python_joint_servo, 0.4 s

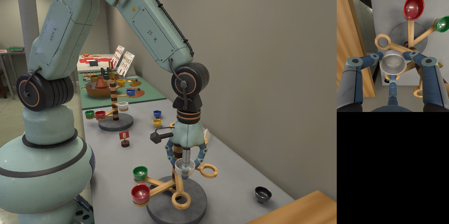R joints 46 23 111 7 42 -109, 315 -327 228, 0 0 -100, 51 86 0, 50, tips 0 -33 146, 29 17 146, -28 16 146. Torso joints 301. Base. Camera 73 -714 595, 40 83 -40, 91 -42 2
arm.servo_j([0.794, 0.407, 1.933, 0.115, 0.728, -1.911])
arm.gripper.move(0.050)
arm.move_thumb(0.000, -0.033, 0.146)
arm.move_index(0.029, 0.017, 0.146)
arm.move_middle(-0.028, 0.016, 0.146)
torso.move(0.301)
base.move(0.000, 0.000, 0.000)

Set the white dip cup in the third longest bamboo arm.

arm.servo_j([0.806, 0.414, 1.935, 0.118, 0.718, -1.922])
arm.gripper.move(0.035)
arm.move_thumb(0.000, -0.024, 0.144)
arm.move_index(0.018, 0.009, 0.142)
arm.move_middle(-0.017, 0.010, 0.142)
